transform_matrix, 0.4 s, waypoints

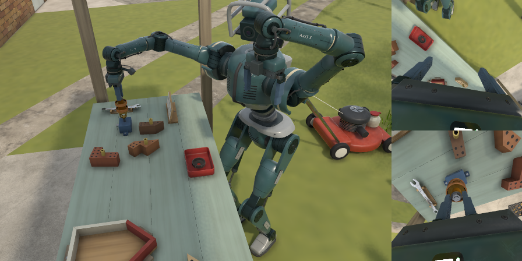R 505 -412 189, 0 0 -100, 66 75 0, 27. L 355 311 434, 0 0 -100, 0 100 0, 110. Base. Camera 1053 874 919, -50 -65 -57, -77 63 -4
right matrix: -0.754 0.657 0.004 0.505 0.657 0.754 0.002 -0.412 -0.002 0.004 -1.000 0.189; gripper: 0.027
left matrix: -1.000 0.000 0.000 0.355 0.000 1.000 0.000 0.311 0.000 0.000 -1.000 0.434; gripper: 0.110
base: 0.000 0.000 0.000

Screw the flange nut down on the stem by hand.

right matrix: -0.999 0.049 0.002 0.504 0.049 0.999 -0.005 -0.412 -0.002 -0.004 -1.000 0.189; gripper: 0.013
